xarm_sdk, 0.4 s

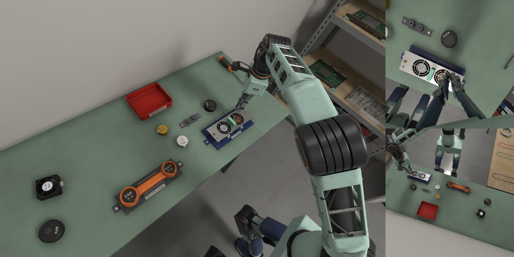R 515 -238 84, 1 0 -100, 56 -83 0, 8. Base. Camera 366 335 722, 27 -47 -84, -71 -68 15
arm.set_servo_cartesian([515.3, -238.0, 83.7, 179.8, -0.5, 33.8])
arm.set_gripper_position(49)
base.move(0.0, 0.0, 0.0)

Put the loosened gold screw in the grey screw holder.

arm.set_servo_cartesian([577.3, -157.0, 81.1, 180.1, -0.7, 10.4])
arm.set_gripper_position(0)
